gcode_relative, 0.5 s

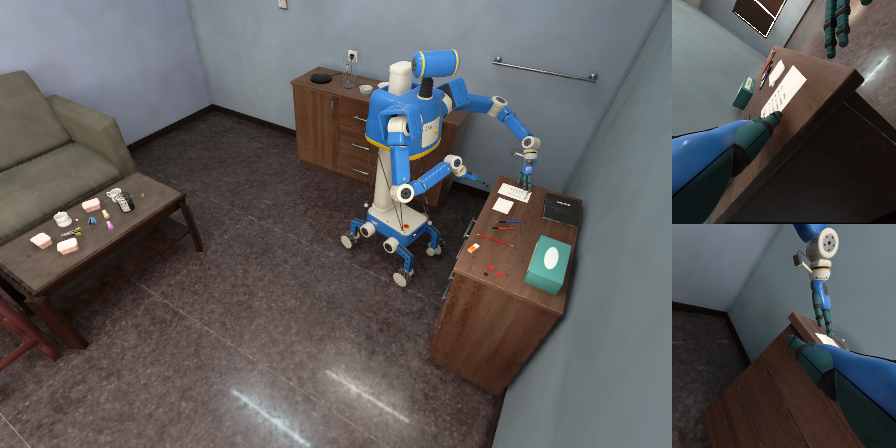R 389 64 224, 9 8 -99, 75 66 12, 30, tips 55 104 74, 27 144 96, 5 154 102. L 607 283 259, 27 4 -96, -40 91 -8, 31, tips 55 -104 75, 25 -145 95, 2 -153 102. Base. Camera 998 -1588 1427, -52 52 -68, 71 71 1

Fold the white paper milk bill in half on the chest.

T1 G91 G1 X0.0 Y0.0 Z0.0 A0.0 B0.0 C0.0 S29.3
T2 G91 G1 X-55.2 Y-8.7 Z-0.6 A0.0 B0.0 C0.0 S28.8
T2 M100 (index) 1.2 0.4 0.5
T2 M100 (middle) 2.8 4.2 2.8
